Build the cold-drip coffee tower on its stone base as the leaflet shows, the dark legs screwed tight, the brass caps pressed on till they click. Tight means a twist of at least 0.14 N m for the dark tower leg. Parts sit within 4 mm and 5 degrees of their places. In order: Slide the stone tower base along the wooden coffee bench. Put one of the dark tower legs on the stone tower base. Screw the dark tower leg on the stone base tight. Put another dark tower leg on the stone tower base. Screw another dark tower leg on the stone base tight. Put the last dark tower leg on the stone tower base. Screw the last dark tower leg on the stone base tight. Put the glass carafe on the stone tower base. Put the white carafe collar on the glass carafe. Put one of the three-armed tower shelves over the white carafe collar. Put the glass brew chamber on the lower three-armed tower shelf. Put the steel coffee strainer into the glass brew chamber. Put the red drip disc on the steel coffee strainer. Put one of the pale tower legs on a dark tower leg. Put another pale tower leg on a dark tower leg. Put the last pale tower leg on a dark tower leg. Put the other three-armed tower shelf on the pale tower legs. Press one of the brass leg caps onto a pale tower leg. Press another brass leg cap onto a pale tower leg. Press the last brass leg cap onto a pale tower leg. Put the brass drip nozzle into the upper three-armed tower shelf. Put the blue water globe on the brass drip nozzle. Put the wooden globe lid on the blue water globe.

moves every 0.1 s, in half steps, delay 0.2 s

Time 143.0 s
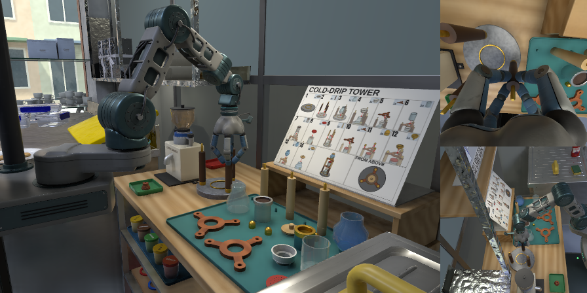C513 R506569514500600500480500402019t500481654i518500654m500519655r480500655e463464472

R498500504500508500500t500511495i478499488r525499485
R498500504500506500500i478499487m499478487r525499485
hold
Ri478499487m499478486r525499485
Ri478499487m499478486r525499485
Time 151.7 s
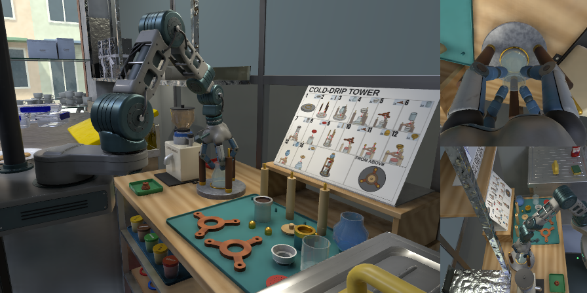C513 R499577530514598517487484598042t500470657i532500657m500531657r471500657e459467473

Rm502476489
Rm502476489
Rm502476489
Rt500512496i482500493m501481492r516500494
Rt500504499i494500498m500494498r505500498
Rt500499500i501500500m500501500r499500500
R498500500t500497500i503500500m500503500r497500500
R498498500t500495500i505500500m500505500r495500500
R500488500t500493500i507500500m500506500r493500500
R500474500i504500500r493500500
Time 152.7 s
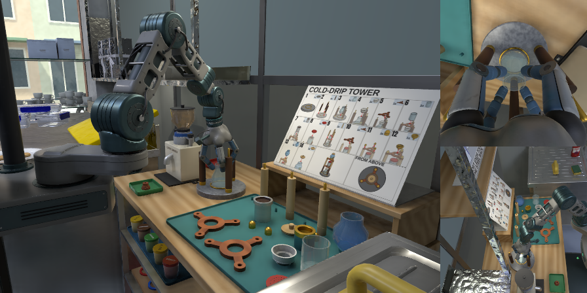C513 R499577530514597517487484598047t500468657i534500657m500534658r468500657e459467473

R500450500t500497500r496500500
R500428500m500501500
R500414500
R502410496t500494500i506500500m500506500r494500500
R506412479t500492500i507500500m500507500r493500500
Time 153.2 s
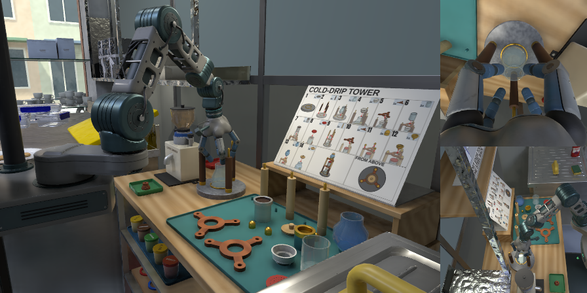C513 R499565530514597518487484598058t500462658i539500658m500539658r461500657e455462467

R514416456
R521434430498500502500t500497500
R528458413
R530482401498500502500
R530498397498500502500
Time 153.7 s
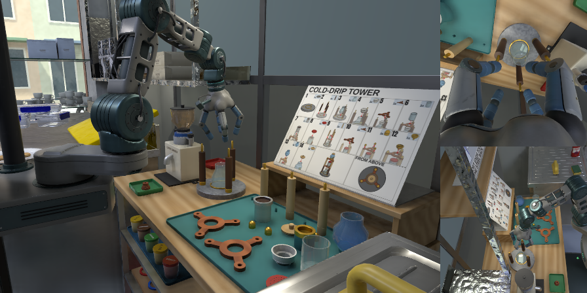C513 R502544519514598517487485598073t500454658i545500658m500546658r455500657e450457453

R530510397498500502500e498500444
R530518397496500502500e503502449
R530522397
R530528401498500502500
R531532403
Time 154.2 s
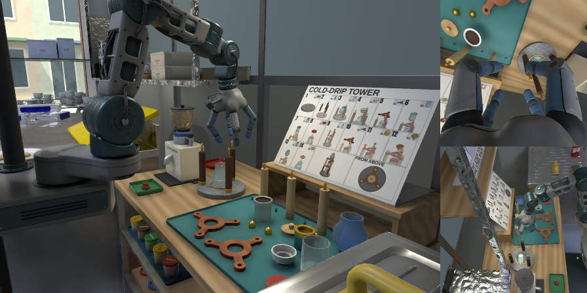C513 R511545492512598516487486598073t500454658i546500658m500546658r454500657e449457439

R528534401498500502500
R528536401
R529538403498502500500
R529540405496502500500
R527542405
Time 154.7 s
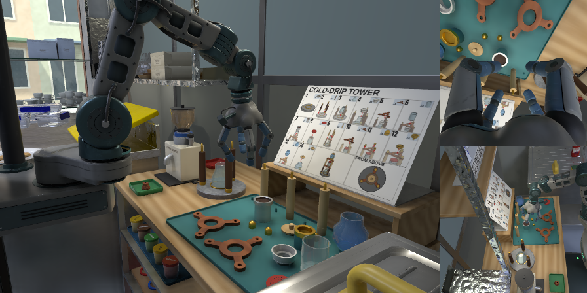C513 R519555465511598515487487598073t500454658i546500658m500546658r454500657e453458430

R527544407498500500500
R527546405498500500500
R529548407498500500500
R527552409
R527554411498500500500
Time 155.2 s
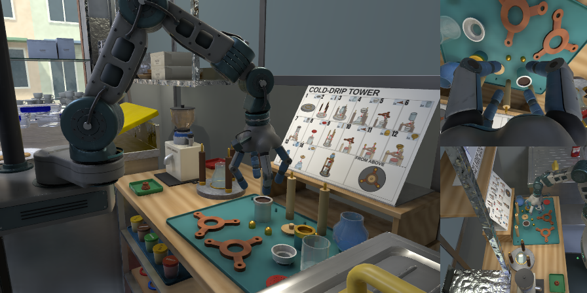C513 R527568437509599513487488598073t500454658i546500658m500546658r454500657e462463421

R526554413
R522554421498502500500
R519552432498502500500
R514542454
R506528477
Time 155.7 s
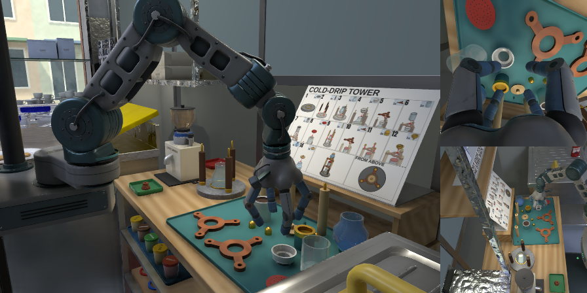C513 R533581417508599512487489599073t500454658i546500658m500546658r454500657e472473412

R501514494
hold
hold
hold
R500506500
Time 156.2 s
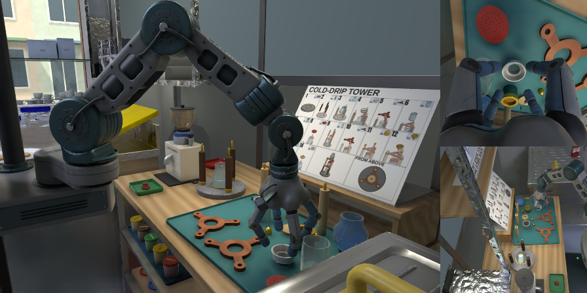C513 R535586412509599511488490599073t500454658i546500658m500546658r454500657e475475410

R500516502e504510498
R500528502e510516497
R500536500e514520497
R500532500e512518497
R498524500t500506500i494500500m500493499r506500500
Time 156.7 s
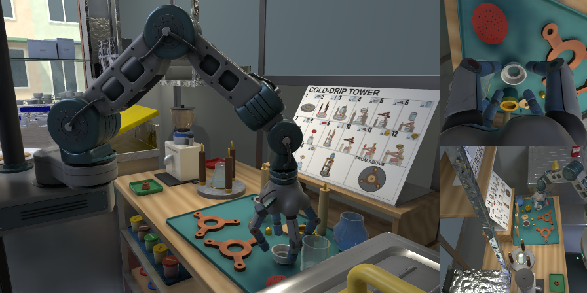C513 R535593413508599511488490599073t500454658i546500658m500546658r454500657e477478409

R500512500t500512500i488500500m500487499r512500500
R500506500t500512500i488500500m500487500
Rt500505500i496500500m500496500r504500500
Rt500504498i493500498m500494498r506500498
Rt500509496i485500494m500485494r513500495
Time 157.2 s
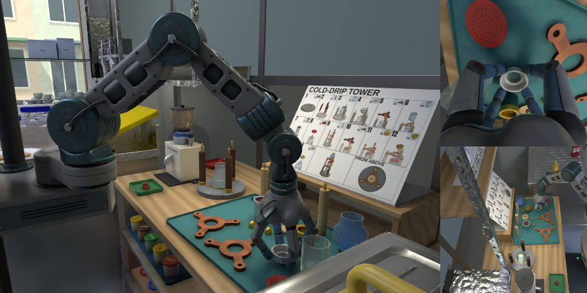C513 R535595413509599511488490599054t500464658i537500658m500537658r464500657e478480409

Rt500514494i478500491m500478491r520500492
R500496500t500513495
R498486502r517500494
R497474508
R492454525
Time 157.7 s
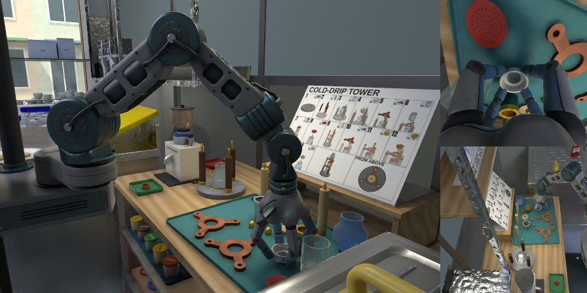C513 R535594413509599511488490599050t500466656i535500657m500535657r467500656e477479409

R488436543
R482428562
R477430577
R476434585
R476438587
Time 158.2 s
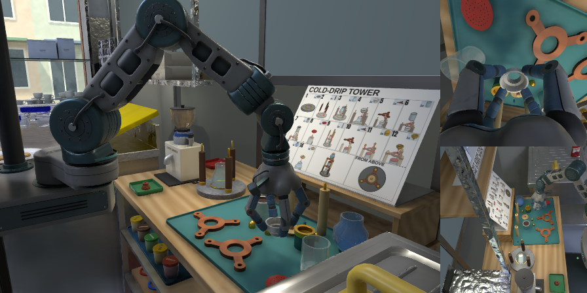C513 R531578425509599511488490599050t500466656i535500657m500535657r467500656e468469417

R475442589
R473446591
R473448593
R473450595
R473454595
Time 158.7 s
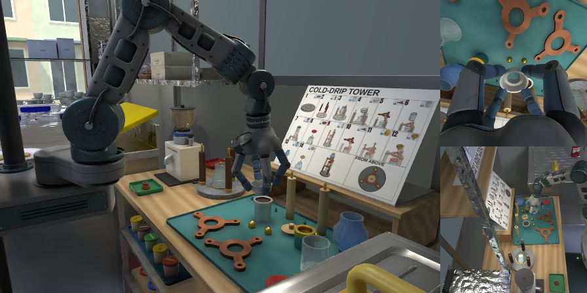C513 R523561452509599511488490599050t500466656i535500657m500535657r467500656e458461427

R471458597
R471460597
R472460599
R472464599e495498533
R472468601
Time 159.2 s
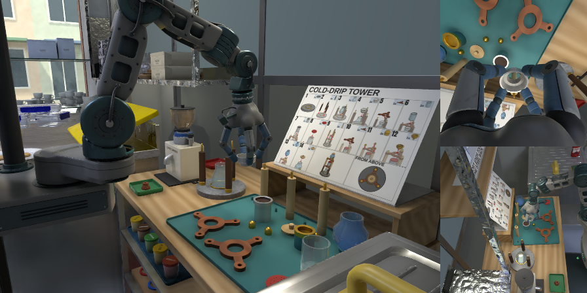C513 R516551475509599511488490599050t500466656i535500657m500535657r467500656e452457437

R470474599
R470478603
R470484605
R470492603
R470502603
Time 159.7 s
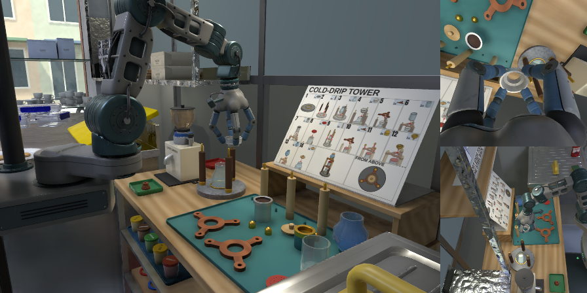C513 R506544505509599511488490599050t500466656i535500657m500535657r467500656e452457448

R470516601
R473540591
R479562574
R487578548
R494580523
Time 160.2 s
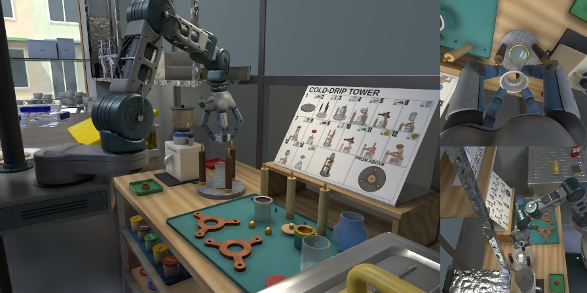C513 R500552528508599511488490599050t500466656i535500657m500535657r467500656e455461466

R498564504t500512496m501479492
R500540498
R500518498
R500506498500500500500m501479492
Rm501479492
